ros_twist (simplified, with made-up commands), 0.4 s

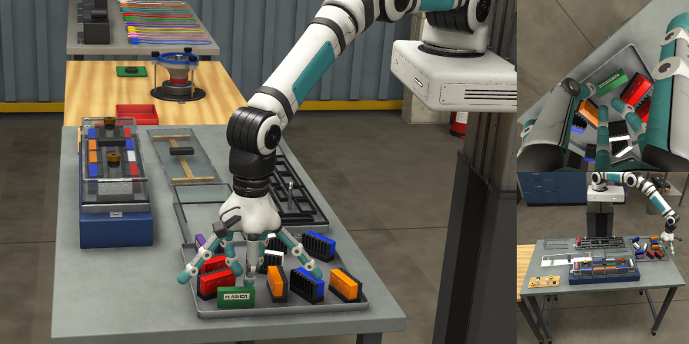R 548 522 917, 0 0 -100, 4 -100 0, 27, tips 0 -22 147, 110 -35 132, 12 17 146, -12 18 146, -113 -36 129. Base. Camera 696 1819 1583, -11 -93 -35, -99 10 5

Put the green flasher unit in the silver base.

twist: {linear: {x: 0.000, y: -0.002, z: -0.001}, angular: {x: 0.00, y: 0.00, z: 0.00}}
gripper: {position: 0.027}
thumb: {thumb_x: 0.000, thumb_y: 0.000, thumb_z: 0.000}
index: {index_x: 0.000, index_y: 0.000, index_z: 0.000}
middle: {middle_x: 0.000, middle_y: 0.000, middle_z: 0.000}
ring: {ring_x: 0.000, ring_y: 0.000, ring_z: 0.000}
little: {little_x: 0.000, little_y: 0.000, little_z: 0.000}
cmd_vel: {linear: {x: 0.000, y: 0.000}, angular: {z: 0.000}}
